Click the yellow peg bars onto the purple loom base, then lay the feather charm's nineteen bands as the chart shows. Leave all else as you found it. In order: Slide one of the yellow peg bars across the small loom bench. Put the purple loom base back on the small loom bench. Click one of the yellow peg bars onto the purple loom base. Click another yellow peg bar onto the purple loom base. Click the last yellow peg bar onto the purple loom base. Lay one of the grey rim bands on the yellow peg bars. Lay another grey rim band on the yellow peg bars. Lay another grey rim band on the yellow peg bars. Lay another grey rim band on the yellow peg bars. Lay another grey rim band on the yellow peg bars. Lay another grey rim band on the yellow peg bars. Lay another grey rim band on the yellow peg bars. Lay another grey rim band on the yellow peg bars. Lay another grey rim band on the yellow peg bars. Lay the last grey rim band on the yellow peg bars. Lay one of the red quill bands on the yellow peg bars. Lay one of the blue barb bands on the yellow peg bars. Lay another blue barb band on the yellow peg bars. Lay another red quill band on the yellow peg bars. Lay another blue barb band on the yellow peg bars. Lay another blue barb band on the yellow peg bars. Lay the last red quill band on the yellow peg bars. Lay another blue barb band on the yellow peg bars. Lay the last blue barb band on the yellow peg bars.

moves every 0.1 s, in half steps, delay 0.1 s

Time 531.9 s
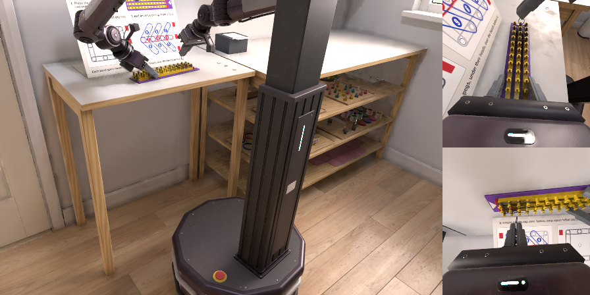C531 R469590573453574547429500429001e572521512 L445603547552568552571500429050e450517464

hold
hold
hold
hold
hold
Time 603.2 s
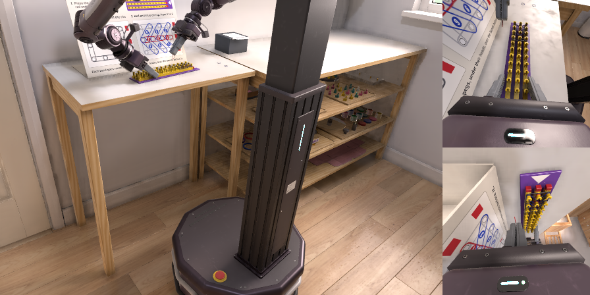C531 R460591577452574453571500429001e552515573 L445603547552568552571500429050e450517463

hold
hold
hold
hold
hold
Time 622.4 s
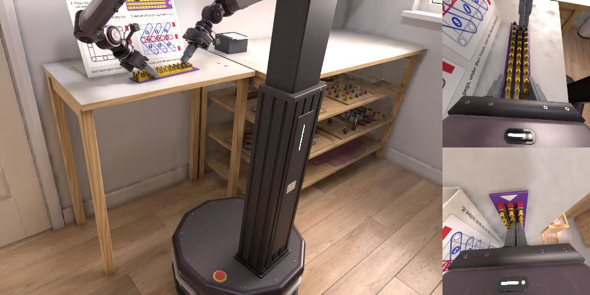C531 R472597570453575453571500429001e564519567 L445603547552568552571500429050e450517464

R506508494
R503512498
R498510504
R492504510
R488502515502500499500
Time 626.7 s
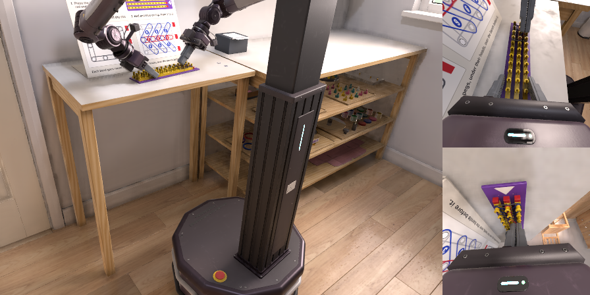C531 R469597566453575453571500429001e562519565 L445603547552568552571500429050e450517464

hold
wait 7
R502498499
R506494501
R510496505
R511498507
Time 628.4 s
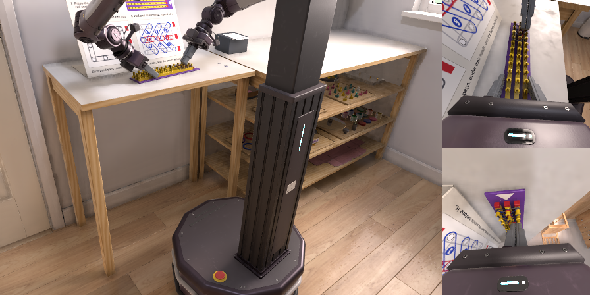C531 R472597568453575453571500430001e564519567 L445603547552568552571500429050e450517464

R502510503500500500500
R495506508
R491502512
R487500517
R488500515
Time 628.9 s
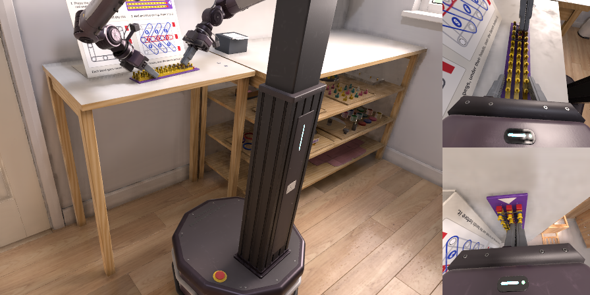C531 R471599570453574452571500430001e561518568 L445603547552568552571500429050e450517464

R492500510
R497500507
hold
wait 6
R499500506500502500507
hold
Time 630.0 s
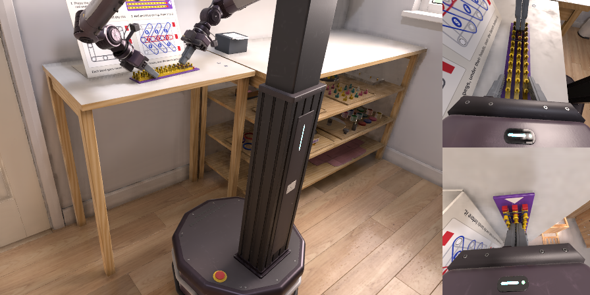C531 R470599571453574452571500430001e560518569 L445603547552568552571500429050e450517464

hold
R498498504503500501500
hold
hold
hold
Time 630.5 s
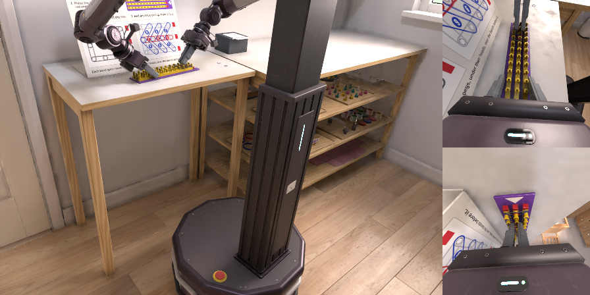C531 R470599571453574452571500430006e560518569 L445603547552568552571500429050e450517464

hold
R499496506
R499490506
R499484506502500499507
R499480506
R499476503
R499482498e503504493
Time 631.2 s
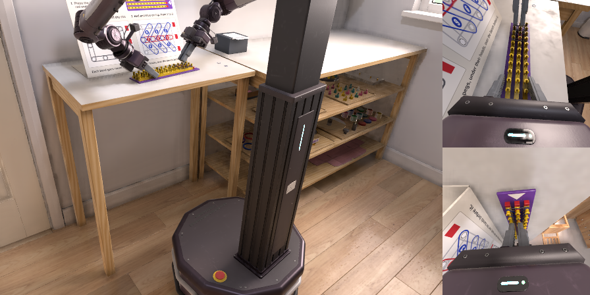C531 R469595572453575453571500430006e561518569 L445603547552568552571500429050e450517464

hold
hold
hold
hold
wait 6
R497500499504514495500
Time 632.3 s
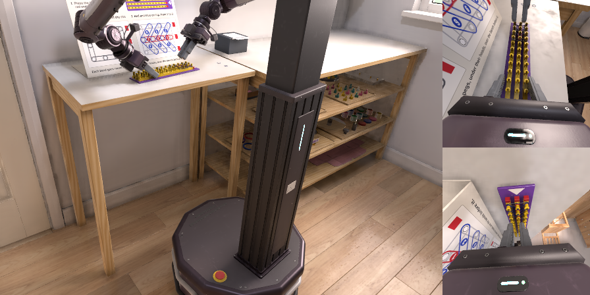C531 R469593572453575453571500430013e561518568 L445603547552568552571500429050e450517463

R494502499508528490500
R492502498512542485500
R489500497516554481500
R490500499518560480500
R492500498520562478500
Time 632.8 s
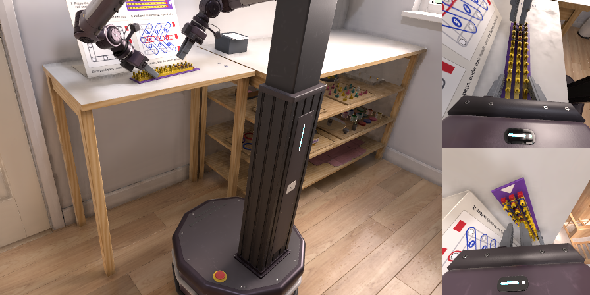C531 R467594572452586483536502407013e571522556 L445603547552568552571500429050e450517464

R494498499517562478500
R495498496514560477500
R497502495512560474500
R499504494508560471500
R499504491503560470500
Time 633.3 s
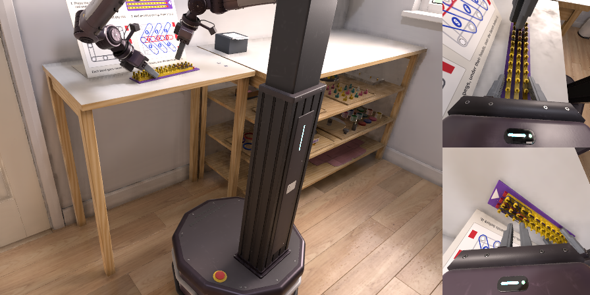C531 R466594571474595516481511402013e568524550 L445603547552568552571500429050e450517464

R498504489500560469500
R500504488500560469500
R502504487498556471500
R500504488499548475500
R501506490500538481500
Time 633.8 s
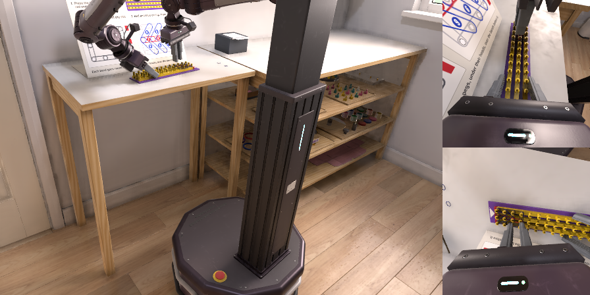C531 R466595568511598519438522425013e548523550 L445603547552568552571500429050e450517464

R501510494500522488500
R502512499
hold
hold
hold
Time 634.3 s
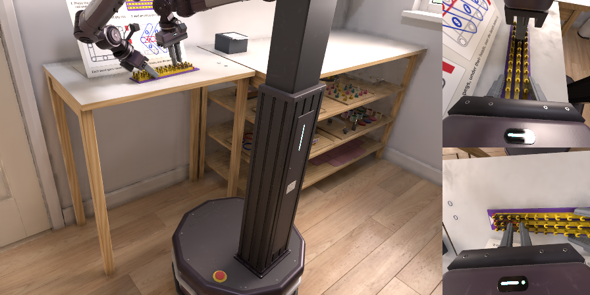C531 R466597567518597518432525431013e543522549 L445603547552568552571500429050e450517464

hold
hold
R501500502
hold
hold
hold
R500500500500500500497
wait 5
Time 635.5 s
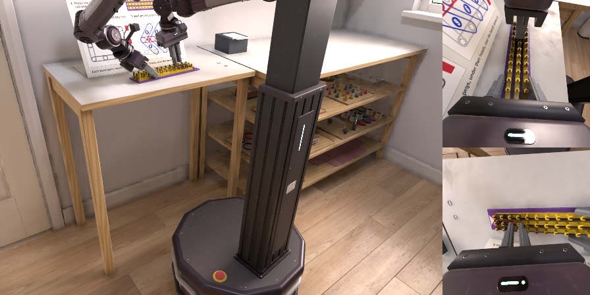C531 R466597567518597518432525431010e543522549 L445603547552568552571500429050e450517464

hold
R500504500
R500506500
R501506502
R500506500
R499504498
R497500495498500501500
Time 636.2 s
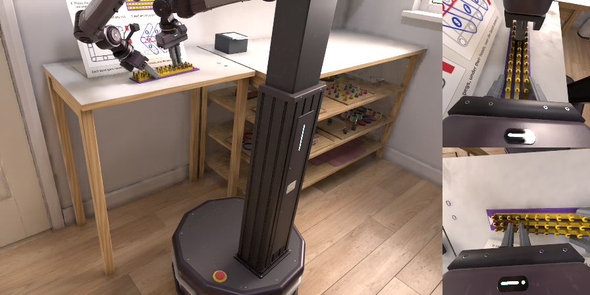C531 R466599567518597518432525431010e543522549 L445603547552568552571500429050e450517464

R497502495490500511500
R499504498479500520500
R501504502476500522500
R501504502479500520500
R501506502490500514500
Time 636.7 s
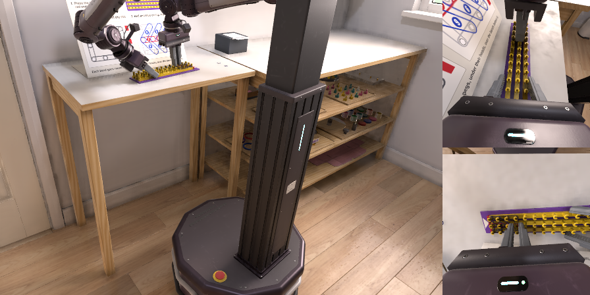C531 R466599567504600503430505429010e548524541 L445603547552568552571500429050e450517464

R503508501496500505500
R501506502
R501510502
R501510502
R501510502
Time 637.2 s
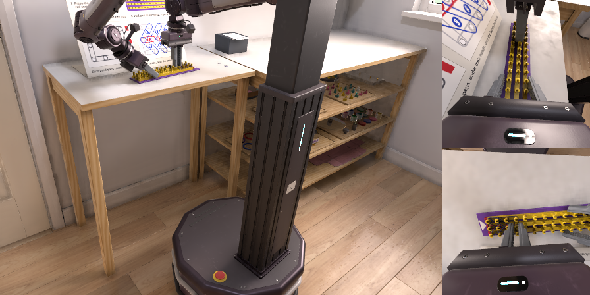C531 R466601567500600500430500429010e549524539 L445603547552568552571500429050e450517464

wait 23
R503506501
hold
hold
hold
hold
hold
hold
hold
R503502501
R502500499
R500496500
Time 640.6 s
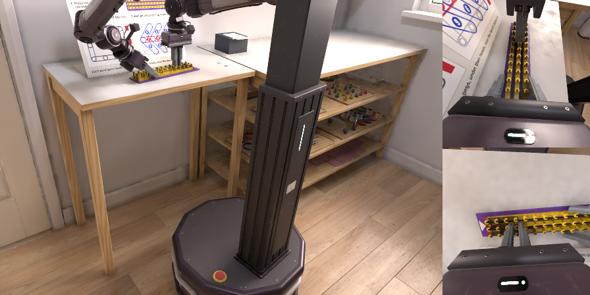C531 R466601567500600500430500429010e549524540 L445603547552568552571500429050e450517464

R500494500
R500494500
R502492499
R501490502
R501488502
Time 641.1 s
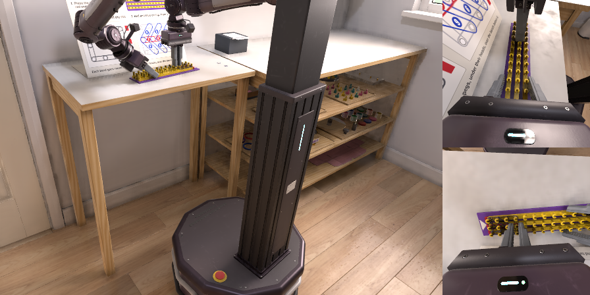C531 R466599567500600500430500429010e549524539 L445603547552568552571500429050e450517464

R500482500
R501480497
R502488499
hold
hold
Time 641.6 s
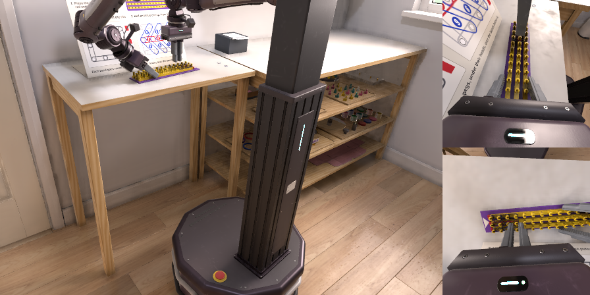C531 R466595567501600500430500429010e550524539 L445603547552568552571500429050e450517464

hold
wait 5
R515500517507510507503
R532502537516522514500
R555502558524534520500
R567500574531542528500
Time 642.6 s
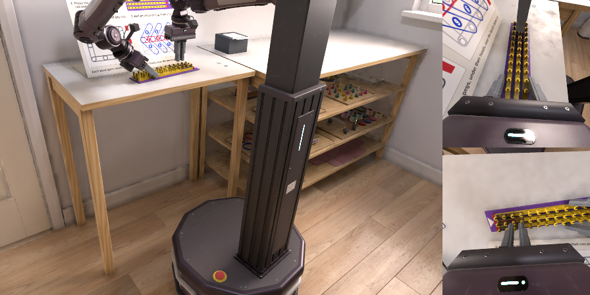C531 R470596572494599508422501438010e561525540 L445603547552568552571500429050e450517464

R575498580535544530500
R575498580535546530500
R575498580535546530500
R575498580534546528500
R572500575531544528500e543488497
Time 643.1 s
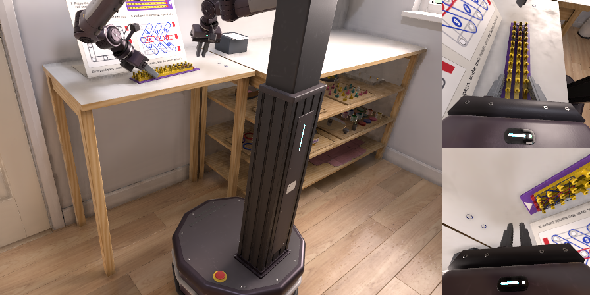C531 R491595594479587545404490475013e584522542 L445603547552568552571500429050e450517464

R565504568529540524496
R546516547521526515500
R524530523512514509500
R509530506
R502520499
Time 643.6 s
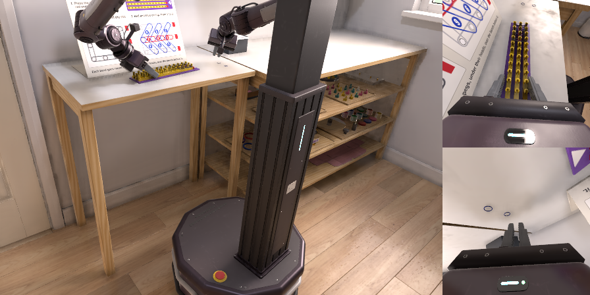C531 R504599607480572566403476497008e586522540 L445603547552568552571500429050e450517464

R499510498
hold
hold
hold
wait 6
R500506500
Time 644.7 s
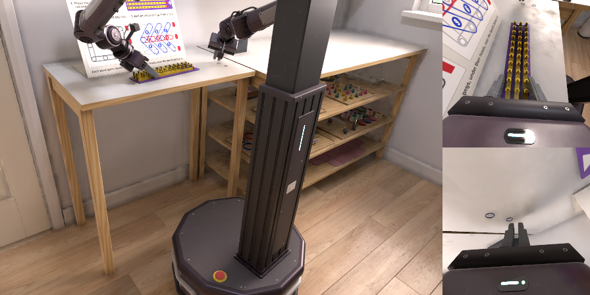C531 R504601607480572566403476497008e586522540 L445603547552568552571500429050e450517464

R500510500
R500510500
R500508500
R502506499500500493500
R504504500499500484500
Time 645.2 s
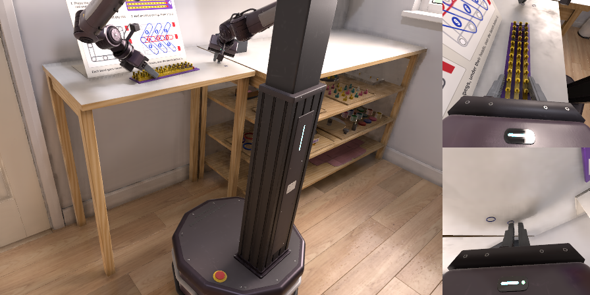C531 R504604607481572566403477497008e584522540 L445603547552568552571500429050e450517464

R504502500500500477500
R502502499500500474500
R497504499502500477500
R497504499501500483500
R500502500499500491500
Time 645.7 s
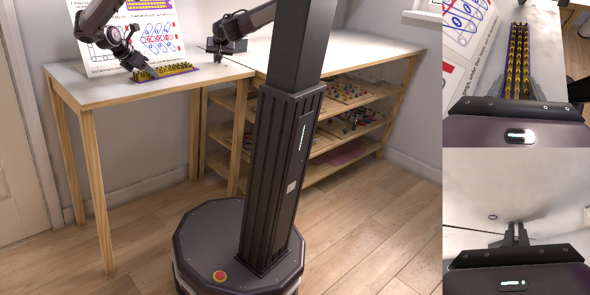C531 R505604607496574567400497497008e576524543 L445603547552568552571500429050e450517464

R500502500
hold
R500502500500500500497
hold
hold
hold
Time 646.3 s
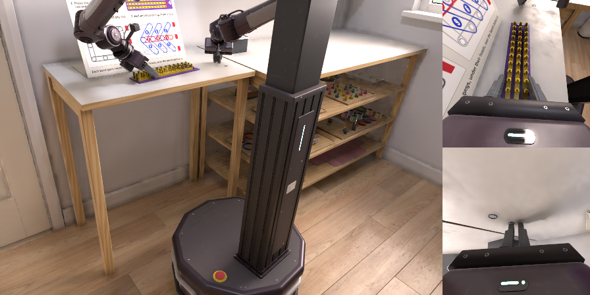C531 R505604607498574567400500497001e575524543 L445603547552568552571500429050e450517464

hold
hold
R500486500
R496468498
R483450484500492500500e515496509
R467440466500482500500e516496511
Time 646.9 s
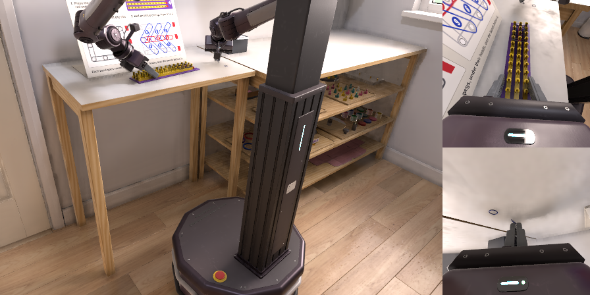C531 R504600606497575567400500496001e577524543 L445603547552568552571500429050e450517464

R447452448500470500500e513496506
R428472434500460500500e507498503
R420486425502454499500e502500503
R417492422500450500500
R417496419500448500500
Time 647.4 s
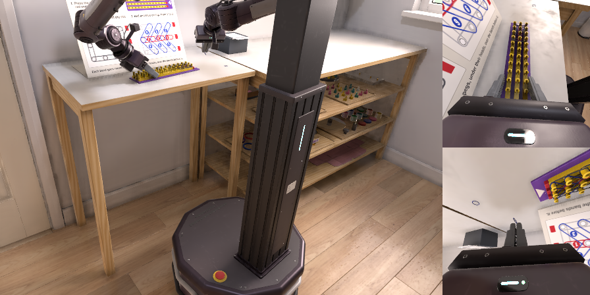C531 R486590590475574562407501462001e579523545 L445603547552568552571500429050e450517464

R419498418501448502500
R430500428498456501500
R445502445498468501500
R465504465500484500500
R482506483500494500500
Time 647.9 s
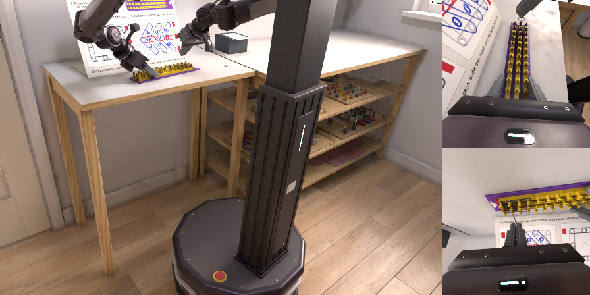C531 R468590571453575548429500430001e576524545 L445603547552568552571500429050e450517464

hold
hold
hold
R500500500
hold
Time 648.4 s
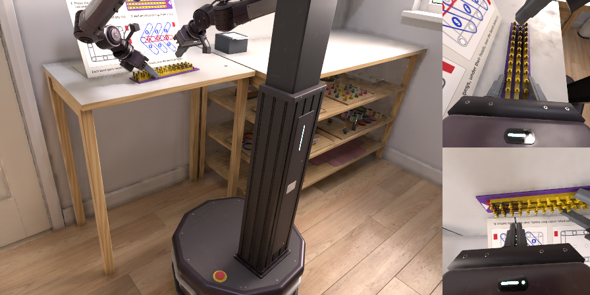C531 R466591570453574547430500429001e575524544 L445603547552568552571500429050e450517464

hold
hold
hold
hold
hold
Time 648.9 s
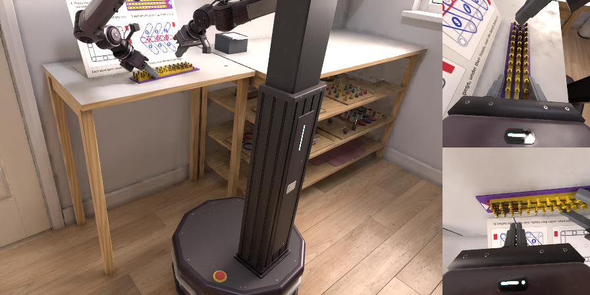C531 R466591570453574547430500429001e575524544 L445603547552568552571500429050e450517464

hold
hold
hold
hold
hold
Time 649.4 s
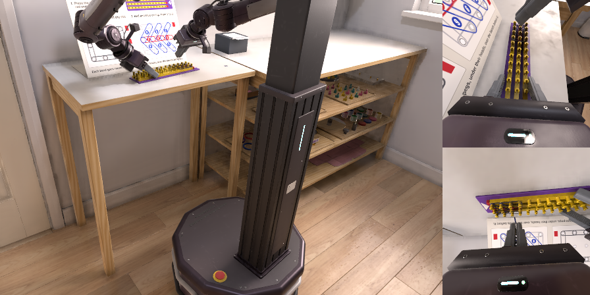C531 R466591570453574547430500429001e575524544 L445603547552568552571500429050e450517464

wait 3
R499512498500502500500
R498522497e491500501
R498516497
R500508500
R502504499
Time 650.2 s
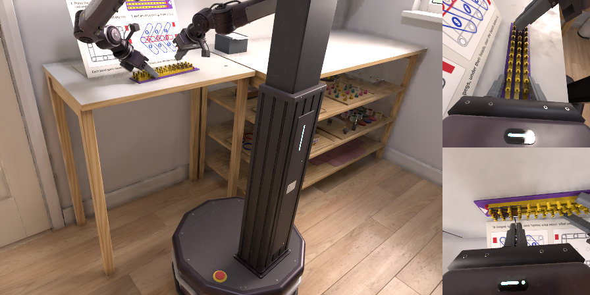C531 R466594570453574548429500430001e574524544 L445603547552568552571500429050e450517464

hold
R500502500
R500504500
R499504498
R498504497
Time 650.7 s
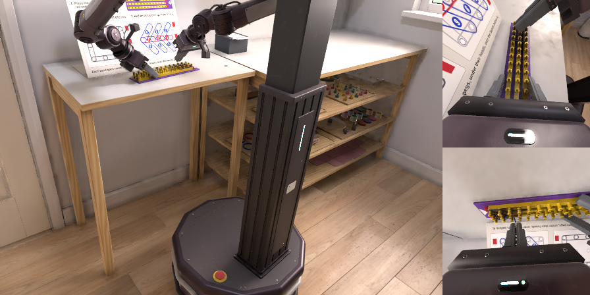C531 R466595570453574548429500430001e573524544 L445603547552568552571500429050e450517464

R494502494
R492502491
R492502491
R493504493
R494506494
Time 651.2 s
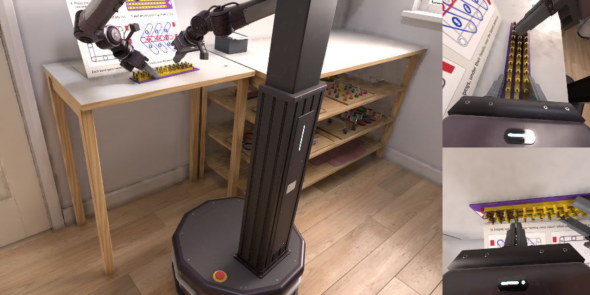C531 R464596568453574548429500430001e571525543 L445603547552568552571500429050e450517464

R495508496
R494506499
R494504501
R498502501
R504500495
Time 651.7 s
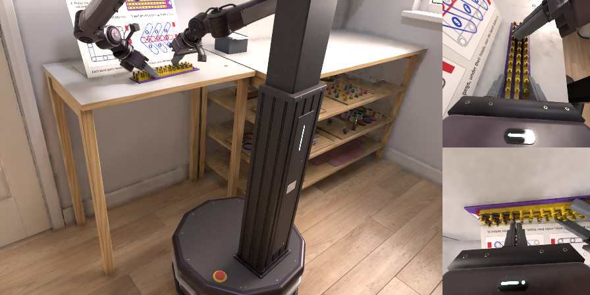C531 R463597567453574548429500430001e569525542 L445603547552568552571500429050e450517464

R507500493
R504500495
R494500499
R486500504
R489500505
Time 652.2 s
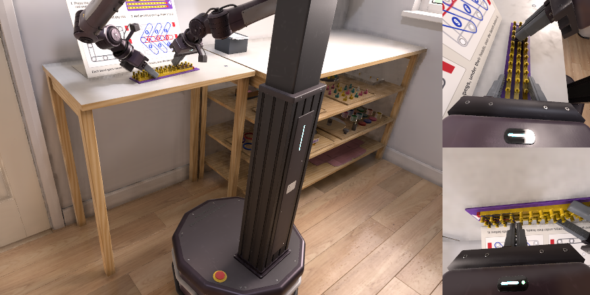C531 R463597566453574547429500430001e569525542 L445603547552568552571500429050e450517464

hold
hold
hold
Re499500517
Re496496543
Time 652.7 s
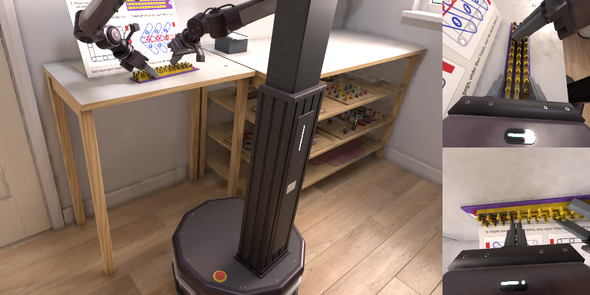C531 R462597566453574547429500430001e568525543 L445603547552568552571500429050e450517464

R500500500e491492557
Re488490561
Re486488558
Re485484556
Re483482553
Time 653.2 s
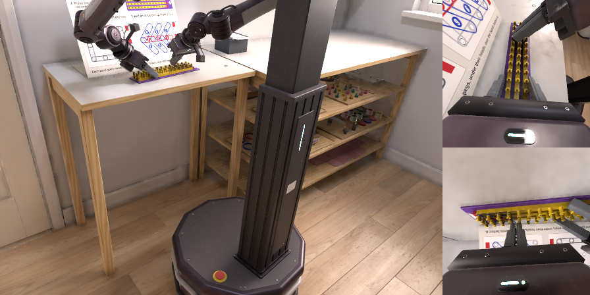C531 R462597567453574548429500430001e565522559 L445603547552568552571500429050e450517464

R498502504
R496506509e494496513
R498502513
R503494517
R506494513500512500500
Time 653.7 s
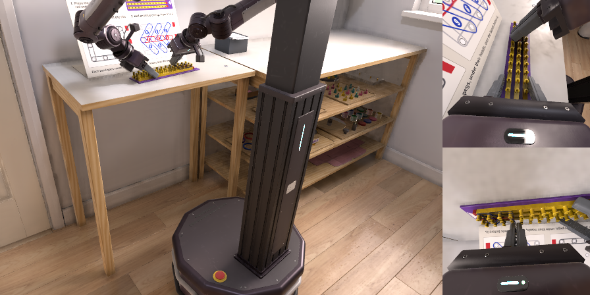C531 R462597569453574548429500430001e564520564 L445603547552568552571500429050e450517464

R506498510500528500500
R506500506500536500500
R508500505500536500500
R508500505500536500500
R509500506500538500500
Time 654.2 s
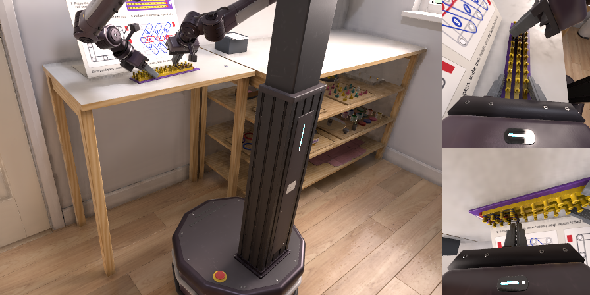C531 R464597571470575559411500455001e555522557 L445603547552568552571500429050e450517464

R510500505502538499500
R509498504502538499500e449496475
R509498504502536499500
R510500501500536500500
R512500500500538500500e453490477
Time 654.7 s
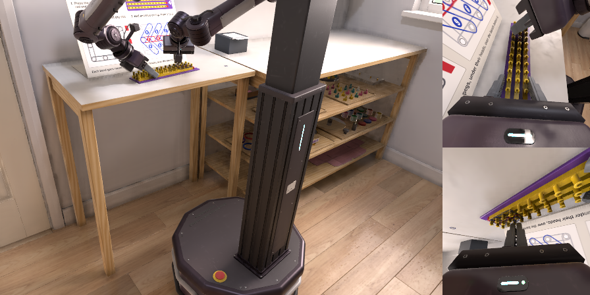C531 R466597572492575566401500488001e542521549 L445603547552568552571500429050e450517463

R512500500500536500500
R507498503502524499500
R504498507
R504498514
R504498518
